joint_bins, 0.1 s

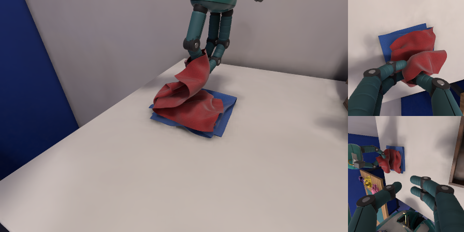R joints 105 74 -98 106 141 -46 120, 453 -111 180, 1 66 -75, 0 -75 -66, 15, tips 0 -17 145, 12 16 147, -12 16 146. L joints 82 41 -59 84 84 -102 39, 493 127 89, -9 5 -99, -94 32 10, 0, tips 0 5 142, 12 -6 145, -12 -6 145. Torso joints 482. Base. Head 26 35. Camera 187 38 193, 73 36 -58, 44 -90 0

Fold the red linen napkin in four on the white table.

128 128 128 128 128 128 128 31 128 128 128 128 128 128 128 128 128 130 129 126 128 130 130 133 1 128 128 128 128 128 128 128 128 128 128 128 128 128 128 128
